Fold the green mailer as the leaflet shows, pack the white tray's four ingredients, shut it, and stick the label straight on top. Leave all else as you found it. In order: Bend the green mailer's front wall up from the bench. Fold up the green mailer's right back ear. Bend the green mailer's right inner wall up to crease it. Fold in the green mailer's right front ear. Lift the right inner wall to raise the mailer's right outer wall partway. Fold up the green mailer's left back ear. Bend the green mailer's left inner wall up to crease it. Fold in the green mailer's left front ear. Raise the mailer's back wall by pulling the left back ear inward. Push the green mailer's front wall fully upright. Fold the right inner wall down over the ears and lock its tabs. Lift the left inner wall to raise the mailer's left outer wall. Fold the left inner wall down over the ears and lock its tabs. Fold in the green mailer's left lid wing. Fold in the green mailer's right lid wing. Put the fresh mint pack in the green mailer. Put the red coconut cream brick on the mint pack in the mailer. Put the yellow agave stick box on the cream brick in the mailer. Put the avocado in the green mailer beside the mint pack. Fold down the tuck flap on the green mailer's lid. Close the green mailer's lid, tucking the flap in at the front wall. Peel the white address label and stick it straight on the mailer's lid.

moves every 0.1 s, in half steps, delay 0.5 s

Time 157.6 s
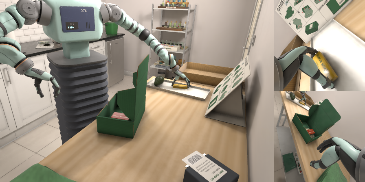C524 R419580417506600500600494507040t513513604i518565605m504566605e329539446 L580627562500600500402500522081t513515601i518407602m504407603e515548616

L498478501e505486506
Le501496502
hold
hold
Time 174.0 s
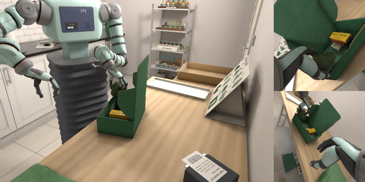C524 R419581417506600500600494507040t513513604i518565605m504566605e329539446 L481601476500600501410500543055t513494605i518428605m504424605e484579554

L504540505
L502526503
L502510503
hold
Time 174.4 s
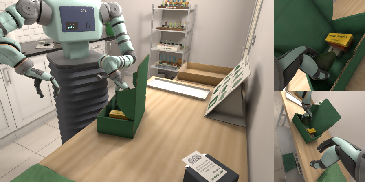C524 R419581417506600500600494507040t513513604i518565605m504566605e329539446 L487615470500600501412500547055t513494605i518428605m504424605e492576552

L501500504
hold
Lt500488499i500509499m500503500
L501498504t500496500i500503500m500501500
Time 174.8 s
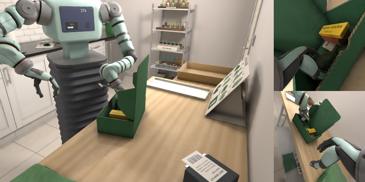C524 R419581417506600500600494507040t513513604i518565605m504566605e329539446 L487623470500600500412500547055t513494605i518428605m504424605e492575552

L500496503t500501500i500499500m500499500
L500494503t500501500i500499500m500499500
L500488503t500501500i500498500m500498500
L502468503t500502500i500498500m500498500
L501446502t500505500i500493500m500494500
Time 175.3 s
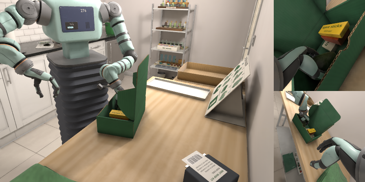C524 R419581417506600500600494507040t513513604i518565605m504566605e329539446 L487623470500600500412500547055t513494605i518428605m504424605e492575552

L500428503t500511499i500490500m500491500e496500495
L497414502i500493500m500494500e493500490
L487414503500506500500t500506500i500495500
L472418504500512500500
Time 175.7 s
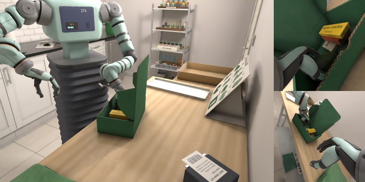C524 R419581417506600500600494507040t513513604i518565605m504566605e329539446 L487620470500600500412500547061t513497605i518425605m504421605e492576553

L452430504502520499500
L437440503502528499500
L437450503500528500500e479500483
L448460505500524500500
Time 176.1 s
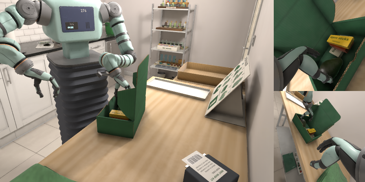C524 R419581417506600500600494507040t513513604i518565605m504566605e329539446 L486603470499600500413500549079t513507604i518416605m503414605e490576551

L471476505500514500500
hold
hold
hold
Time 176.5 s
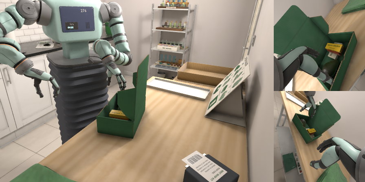C524 R419581417506600500600494507040t513513604i518565605m504566605e329539446 L474590471500600500423500564080t513507604i518414605m503414605e484577548

hold
hold
L501498504
hold
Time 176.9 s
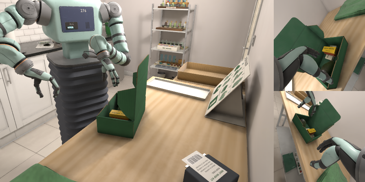C524 R419581417506600500600494507040t513513604i518565605m504566605e329539446 L470587471500600500427500569080t513507604i518414605m503414605e482577547

L501498504
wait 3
B499496508
B497489521
B494481535
B493474548
B492468558
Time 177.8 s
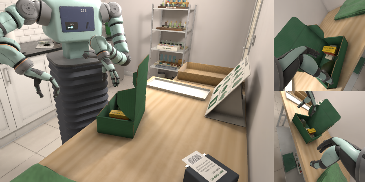C524 R419581417506600500600494507040t513513604i518565605m504566605e329539446 L470587471500600500427500568080t513507604i518414605m503414605e482577547

B491464566
B490461571
B490461572
B491463568
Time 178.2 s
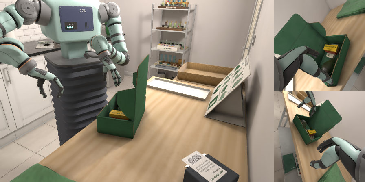C524 R424580417505600501599495514040t513513604i518565605m504566605e332539436 L471587474500600500422500562080t513507604i518414605m503414605e474577552

B491466563
B492470555
B494477543
B496484530
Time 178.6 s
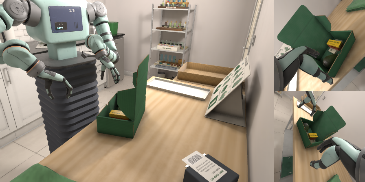C524 R434581415506600502594494534040t513513604i518565605m504566605e341539415 L468587481500600500411500545080t513507604i518414605m503414605e456577558

B498492515
hold
hold
hold
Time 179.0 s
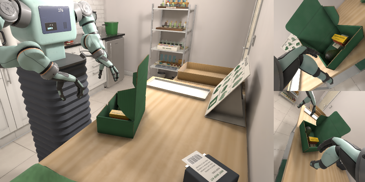C524 R444581415505600503586494551040t513513604i518565605m504566605e352539399 L465587486500600500404500528080t513507604i518414605m503414605e441577560

hold
hold
R516470498501512494500t500497500i500504500m500503500 L499494488505512486500t500496500i500504500m500504500
R539442498500526490500t500495500i500505500m500505500 L505494481509526473500t500494500i500505500m500506500
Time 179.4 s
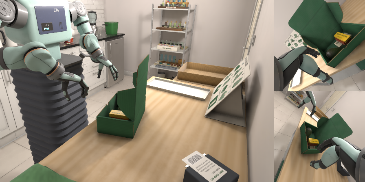C524 R446581415505600503584494554040t513513604i518565605m504566605e354539397 L465587487500600500403500524080t513507604i518414605m503414605e438577560

R550428499499532488500 L512492476510534464500i500505500m500506500
R554422501499534488500 L513492475512538460500t499496500i500505500m500506500
R553422500500534487500 L511492471514540459500t499495500i500505500m500505500e572446498
R550424499500534487500 L510492470514542459500t500491501i500505501e570440492
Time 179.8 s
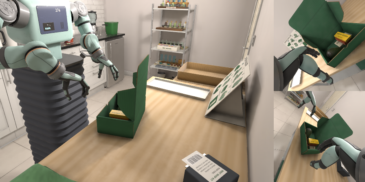C524 R447580415505600503584494553041t513513604i518566605m504566605e354538397 L465587487501600501403501526080t513507604i518414605m503414605e440576560

R551428501499536486500 L510492470514542459500t500498500i500501500e561440491
R557436509499534486500 L508492471514540459500t500493500i500505500m500503500e553440487
R568446523501528489500 L509492473514540459500t501485499i499511500m500506500
R580458535501520492500 L512492473513542457500t500499500i499500500m500501500
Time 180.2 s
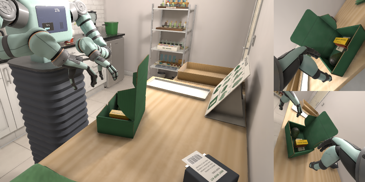C524 R458564414514599500594487531050t513508604i518570605m504571605e360533395 L468586481530595506417523551066t513500605i518422605m504422605e455567561

R588470546502516493500 L515492473514542459500t500507500i500496500m500498501
R591480553502514493500 L515492476514540459500m500497500e534434479
R590486557502512493500 L517492479515536458500m500498500e527436476
R590488557502512493500 L518490481520530457500e518446474
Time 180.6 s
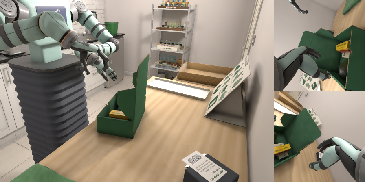C524 R471550415523597496597477507050t513508604i518570605m504571605e373531396 L471584474560580502447538576055t513493605i518427606m504425605e467554558

R590488557501512492500 L521488481525520453500e508456468
R590488557501512492500 L524486482528510451500e501466462
R590488557502512493500 L526486485528506448500e496470462
R582492558502510493500 L529486488528506448500
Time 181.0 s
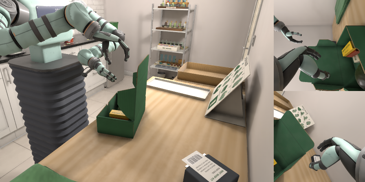C524 R491545424527596494596473494050t513508604i518570605m504571605e394532404 L475583467582556487487540591058t513496605i518425606m504425605e474540553

R562502561501498494500 L530486490528508448500
R536514560500484497500 L531486491529508450500
R513526553500476497500 L535486490524504459500
R499538544500474497500 L539486488517504469500e496474475
